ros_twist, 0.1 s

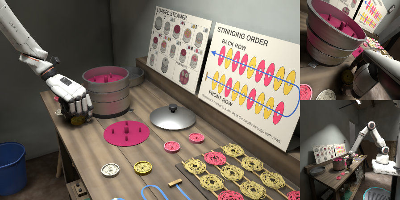R 543 66 21, 0 0 -100, 53 -84 0, 43, tips 21 22 177, 21 111 178, 9 62 106, -14 57 94, -30 55 85. Base. Camera 97 -898 613, 59 67 -45, 75 -66 -1

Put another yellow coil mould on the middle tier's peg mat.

twist: {linear: {x: 0.000, y: 0.000, z: 0.000}, angular: {x: 0.00, y: 0.00, z: 0.00}}
gripper: {position: 0.037}
thumb: {thumb_x: -0.002, thumb_y: 0.065, thumb_z: 0.000}
index: {index_x: -0.001, index_y: -0.059, index_z: -0.001}
middle: {middle_x: 0.000, middle_y: 0.000, middle_z: 0.000}
ring: {ring_x: 0.000, ring_y: 0.000, ring_z: 0.000}
little: {little_x: 0.000, little_y: 0.000, little_z: 0.000}
cmd_vel: {linear: {x: 0.000, y: 0.000}, angular: {z: 0.00}}
